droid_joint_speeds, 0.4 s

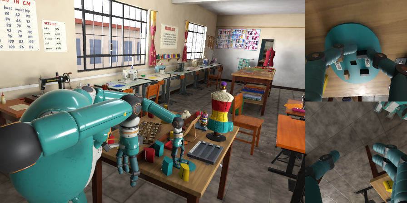R joints 84 109 -54 135 116 -91 -63, 286 -332 1072, 1 -1 -100, -40 92 -1, 58, tips 0 -38 146, 12 37 147, -12 37 147. L joints 82 45 -81 64 91 -65 -102, 593 198 804, 8 -10 -99, 74 67 -1, 32, tips 0 26 144, 12 -7 140, -12 -38 147. Torso joints 473. Base. Camera 288 -919 1492, 11 96 -27, 99 -10 5

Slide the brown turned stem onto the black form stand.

[-0.01, 0.00, 0.00, 0.00, 0.00, 0.00, 0.00, 0.54, 0.000, 0.000, 0.000, 0.000, 0.000, 0.000, 0.000, 0.000, 0.000, 0.10, 0.11, 0.06, 0.15, 0.03, -0.15, 0.06, 0.87, 0.000, 0.003, 0.002, 0.000, 0.000, 0.000, 0.000, 0.003, -0.001, 0.001, 0.000, 0.000, 0.000]
